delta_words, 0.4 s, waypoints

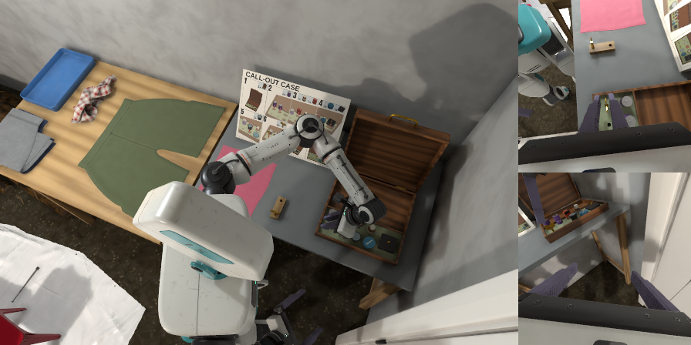R 68 1305 125, 63 56 53, 38 37 -85, 128. L 140 1216 408, -41 89 18, 40 0 92, 20. Base. Camera 2114, -7 89 45, 100 8 0

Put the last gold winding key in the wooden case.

R right 0 L left 152 up 14 away 48 ccw 1 tipleft 1 B500500500
